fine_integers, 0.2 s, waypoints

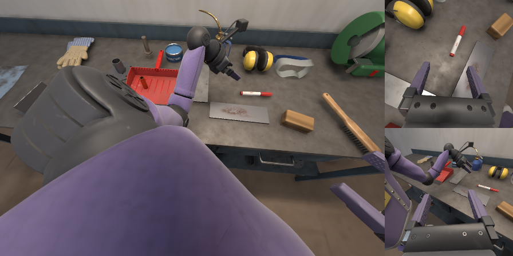R 259 -82 272, 13 98 -12, 99 -13 2, 68. L 437 261 133, 68 -32 -66, -42 -91 0, 68. Camera 73 48 454, 28 35 -89, 77 -64 0
25918,-8172,27188,-13951,-12367,-12544,6800,43750,26112,13343,26455,-5860,11885,6800

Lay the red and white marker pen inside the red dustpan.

25780,-8173,25824,-13941,-12381,-12551,6800,43881,26130,13258,26441,-5861,11892,6800
